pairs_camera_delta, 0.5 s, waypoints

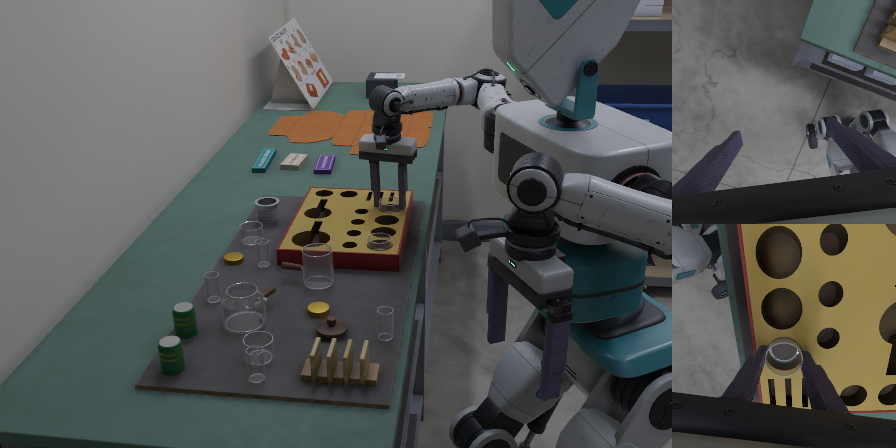R 130 -52 1886, 7 87 49, -93 -12 34, 52. L 252 184 1057, 3 91 41, -31 -38 87, 128. Base. Camera 802, -3 -91 -41

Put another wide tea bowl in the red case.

R: position x=+0 y=+3 z=+1 rotation rx=+0.0 ry=+0.0 rz=+0.1 grip=+10 | L: position x=+0 y=+0 z=+0 | base forward=+0 left=+0 turn_left=+0.0
